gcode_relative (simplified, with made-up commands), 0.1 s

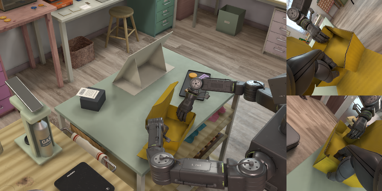R 582 -157 831, 2 -1 -100, -9 100 -2, 30, tips 11 17 104, 18 58 105, 3 62 105, -11 62 102, -24 61 92. L 581 64 844, 22 5 -97, -14 99 2, 0, tips 12 -32 103, 18 -42 105, 4 -41 105, -10 -39 102, -23 -42 91. Base. Camera -111 968 2027, 52 -58 -62, -74 -68 1

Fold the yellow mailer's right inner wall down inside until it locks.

T1 G91 G1 X0.0 Y-0.6 Z-0.1 A-0.3 B-0.3 C0.5 S29.7
T1 M100 (thumb) 0.7 -0.9 0.0
